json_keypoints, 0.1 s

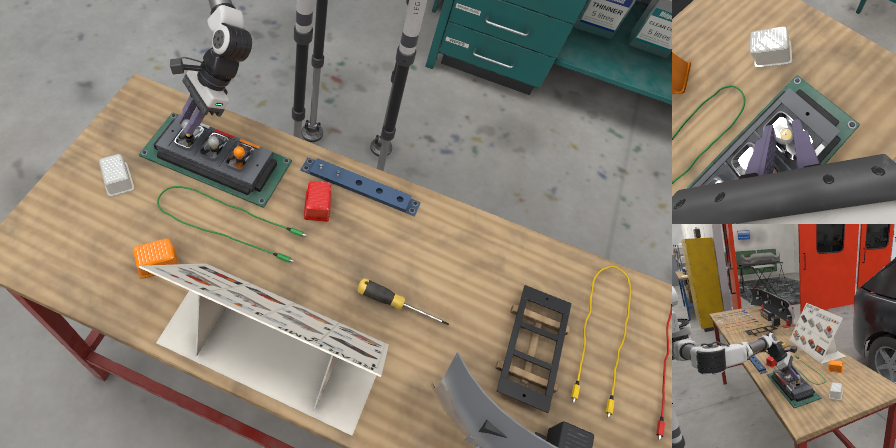R 673 -301 92, 39 -42 -82, -73 -69 0, 22. Base. Camera 1458 122 1106, -52 -4 -86, -20 98 8
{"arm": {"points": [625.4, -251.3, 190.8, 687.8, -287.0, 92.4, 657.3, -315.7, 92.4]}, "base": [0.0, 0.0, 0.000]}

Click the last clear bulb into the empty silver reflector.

{"arm": {"points": [626.7, -251.1, 182.7, 681.3, -294.2, 84.4, 666.6, -308.0, 84.4]}}
